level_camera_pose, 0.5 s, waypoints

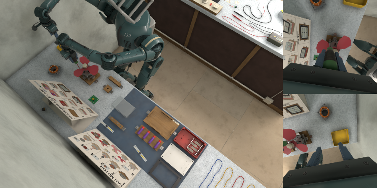R -604 1127 931, 0 100 -1, -76 0 65, 56. L -461 1173 769, 0 100 0, 68 0 73, 29. Base. Camera 1422, 0 92 40, 100 0 0
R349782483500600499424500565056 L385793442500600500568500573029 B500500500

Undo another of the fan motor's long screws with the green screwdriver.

L385794441500600500457500590001
